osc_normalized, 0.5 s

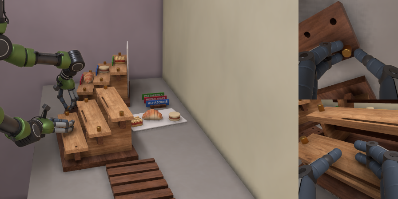R 279 78 107, 79 56 -26, 58 -82 0, 21, tips 0 -20 145, 12 18 147, -12 18 147. L 284 373 61, 4 -3 -100, -75 66 -5, 18, tips 0 18 146, 12 -17 147, -12 -17 147. Base. Camera 308 -1334 753, 19 91 -37, 98 -21 0

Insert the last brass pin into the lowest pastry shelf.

[0.000, 0.000, 0.000, 0.000, 0.000, 0.000, 0.68, 0.000, 0.000, 0.000, 0.000, 0.000, 0.000, 0.000, 0.000, 0.000, 0.000, 0.000, 0.000, 0.000, 0.000, 0.000, 1.00, 0.000, -0.015, -0.005, 0.000, 0.022, -0.004, 0.000, 0.062, -0.005, 0.000, 0.000, 0.000]
